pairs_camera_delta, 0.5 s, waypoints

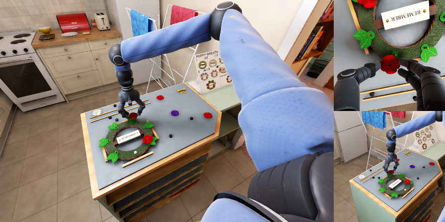R -202 15 864, 0 73 68, -98 14 -15, 45, tips 0 -34 176, 15 34 178, -15 34 178. Base. Camera 683, 0 -73 -68

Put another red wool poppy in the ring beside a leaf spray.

position x=-2 y=+5 z=-4 rotation rx=+0.0 ry=-0.1 rz=+0.0 grip=-15 thumb thumb_x=+0 thumb_y=+10 thumb_z=-3 index index_x=+0 index_y=-8 index_z=-2 middle middle_x=+0 middle_y=-8 middle_z=-2 | base forward=+0 left=+0 turn_left=+0.0
